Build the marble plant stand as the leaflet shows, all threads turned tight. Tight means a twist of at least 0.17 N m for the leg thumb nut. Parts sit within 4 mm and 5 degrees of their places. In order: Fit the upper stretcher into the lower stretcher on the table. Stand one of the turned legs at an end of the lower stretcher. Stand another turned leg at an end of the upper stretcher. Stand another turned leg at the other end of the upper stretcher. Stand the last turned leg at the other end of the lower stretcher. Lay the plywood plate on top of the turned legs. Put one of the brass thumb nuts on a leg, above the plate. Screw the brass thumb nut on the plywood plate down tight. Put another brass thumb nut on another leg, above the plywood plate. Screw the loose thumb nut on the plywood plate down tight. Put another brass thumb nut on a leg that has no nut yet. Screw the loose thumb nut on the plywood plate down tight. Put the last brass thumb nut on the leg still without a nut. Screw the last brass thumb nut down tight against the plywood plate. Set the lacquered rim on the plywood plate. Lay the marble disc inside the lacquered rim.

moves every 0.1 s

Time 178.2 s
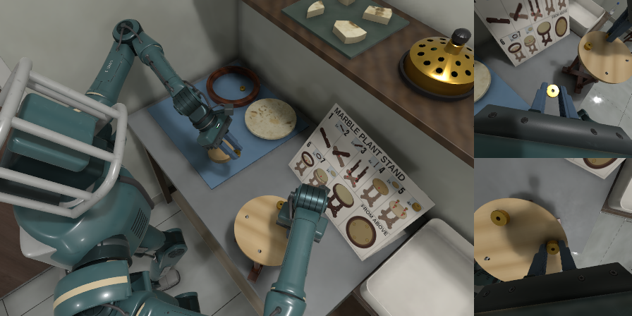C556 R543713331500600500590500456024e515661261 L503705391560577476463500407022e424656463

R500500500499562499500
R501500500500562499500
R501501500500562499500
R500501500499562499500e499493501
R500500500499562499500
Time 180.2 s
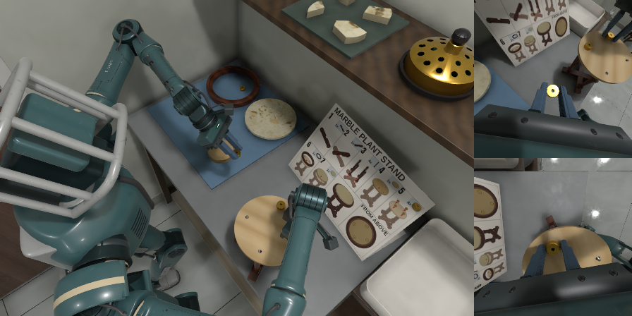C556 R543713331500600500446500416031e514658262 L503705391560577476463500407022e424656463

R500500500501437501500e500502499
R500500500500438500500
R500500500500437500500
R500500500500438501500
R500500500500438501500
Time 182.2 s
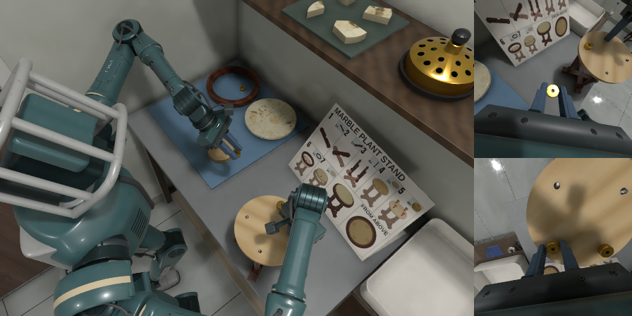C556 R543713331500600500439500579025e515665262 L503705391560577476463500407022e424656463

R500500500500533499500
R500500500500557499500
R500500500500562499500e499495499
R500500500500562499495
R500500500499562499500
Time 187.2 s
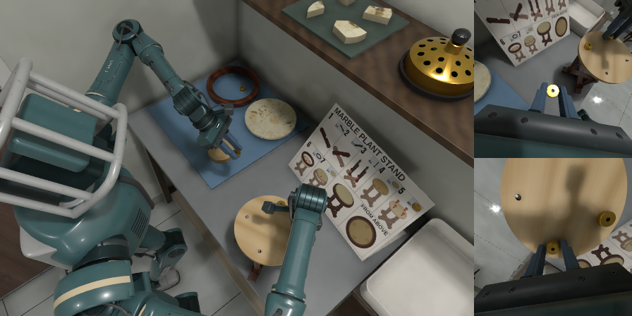C556 R543713331500600500490500600031e515665262 L503705391560577476463500407022e424656463

R500499500500438501500
R500500500500446500488e500499500
R500500500500488500500
R500500500500533499500
R500500500499557499500
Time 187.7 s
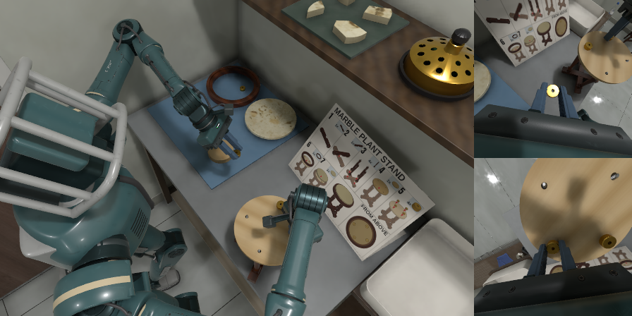C556 R543713331500600500469500595024e515665262 L503705391560577476463500407022e424656463

R500500500499562499500
R500500500500562499495
R500500499500563499500e499495499
R500500500500562499500
R500500500499562499500
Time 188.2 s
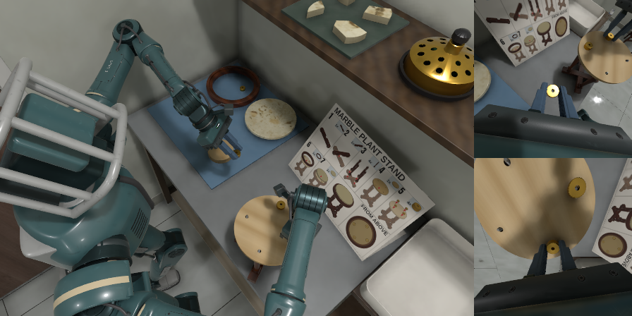C556 R543713331500600500564500577024e515664261 L503705391560577476463500407022e424656463

R500500500499562499500
R500500500500562499500e499495499
R500500500500563499500
R500500500500562499500
R500500500500562499500
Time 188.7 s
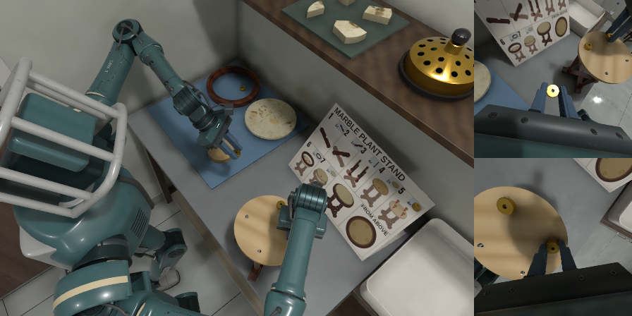C556 R543713331500600500594500466024e515662262 L503705391560577476463500407022e424656463

R500500500499562499500e499495500
R501500500499562499500
R501500500499561499500
R500501500499562498500
R500501500499562498500e499493501
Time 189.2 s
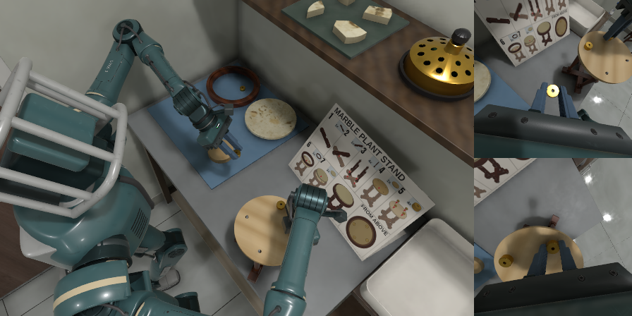C556 R543713331500600500511500401024e514660262 L503705391560577476463500407022e424656463

R500501499499563499500
R500500499499563500500
R500500499499563500500
R500500500499563499500
R500501500499563499500e499492503
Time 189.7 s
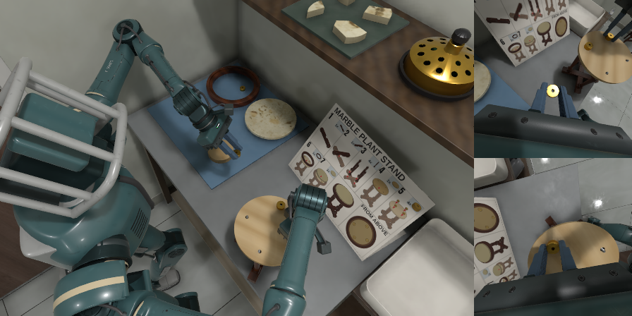C556 R543713331500600500415500447024e514658262 L503705391560577476463500407022e424656463

R500501500499558499500
R500500500500538500500
R500500500500515500500
hold
hold
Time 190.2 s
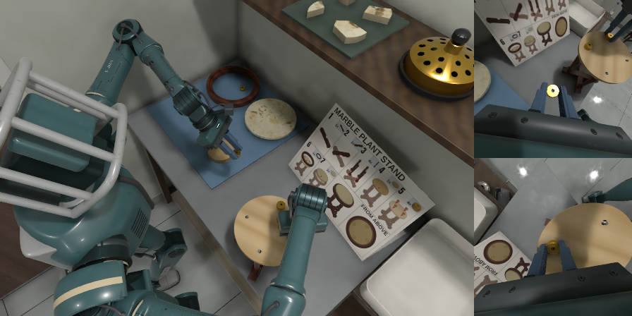C556 R543713331500600500401500490024e514655262 L503705391560577476463500407022e424656463

R500500500500475500510
R500500500500450501507
R500500500500438501500
R500501500500439501500
R500500500501438501500
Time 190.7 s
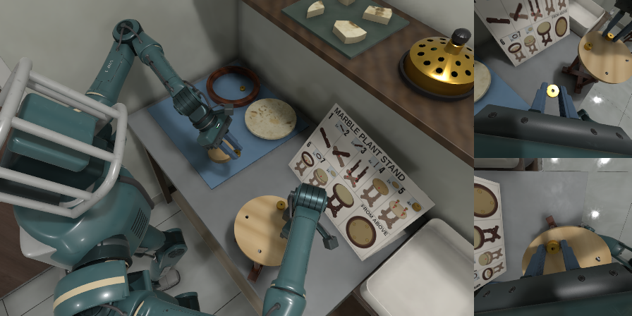C556 R543713331500600500446500416031e514658262 L503705391560577476463500407022e424656463

R500500500501438501500e500502499
R500500500501438501500
R500500500500437500500
R500500499500438500500
R500499500500438501500
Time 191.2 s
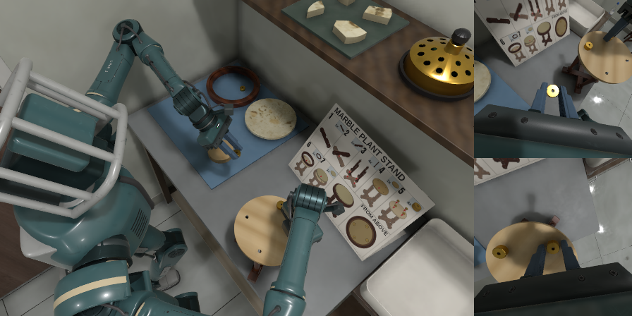C556 R543713330500600500552500415031e514660262 L503705391560577476463500407022e424656463

R500500500500438501500
R500500500501437501500
R500500500501439501500e500501499
R500500500500438501500
R500500501500437501500
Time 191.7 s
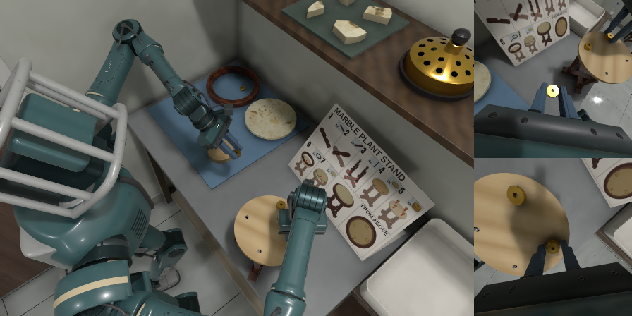C556 R543713331500600500599500511031e515662261 L503705391560577476463500407022e424656463

R500500500500438501500
R500500500500438501500
R500500500500438501500
R500500500501439501500
R500500500501438501500e500499500
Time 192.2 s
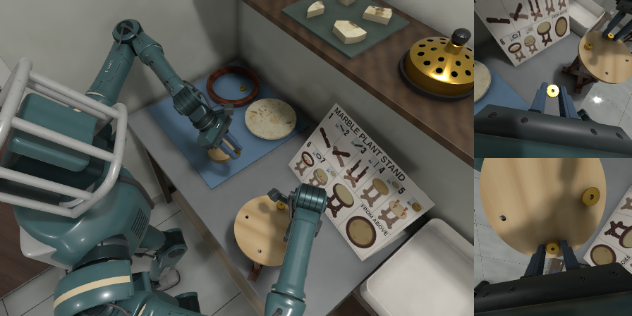C556 R543713331500600500535500594031e515665262 L503705391560577476463500407022e424656463

R500500500500438501500
R500499500500437501500
R500500500500437501500
R500500500501446501488
R500500500500487500500
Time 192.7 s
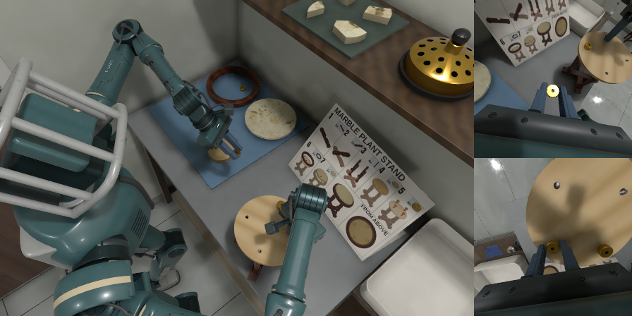C556 R543713331500600500439500579025e515666262 L503705391560577476463500407022e424656463

R500500500500532499500
R500500500499555499500
R500500500500560499500e499494499
R500500500500561499500
R500500499500561499500
